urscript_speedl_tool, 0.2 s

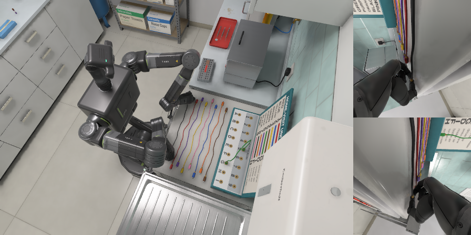R -157 1219 304, -36 57 -74, 89 -1 -45, 1, tips 16 35 105, 18 58 108, 7 44 64, -10 42 57, -22 41 52. L -4 1219 742, 16 57 81, -98 1 18, 2, tips 16 -35 105, 18 -58 107, 6 -45 64, -10 -43 57, -21 -41 52. Base. Camera 1222, -6 90 43, 100 7 0

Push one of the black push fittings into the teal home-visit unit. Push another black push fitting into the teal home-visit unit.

speedl(in_tool([-0.019, 0.004, -0.012, 0.00, 0.00, 0.00]), a=5) # right
rq_move(255) # right
set_thumb([0.000, 0.000, 0.000]) # right
set_index([0.000, 0.000, 0.000]) # right
set_middle([0.000, 0.001, -0.007]) # right
set_ring([0.001, 0.005, -0.004]) # right
set_little([-0.004, 0.005, -0.004]) # right
speedl(in_tool([-0.017, -0.005, -0.015, 0.00, 0.00, 0.00]), a=5) # left
rq_move(254) # left
set_thumb([0.000, 0.000, 0.000]) # left
set_index([0.005, 0.005, 0.000]) # left
set_middle([0.000, 0.000, -0.006]) # left
set_ring([0.000, 0.000, 0.000]) # left
set_little([-0.002, -0.003, -0.006]) # left
set_base([0.000, 0.000, 0.00])
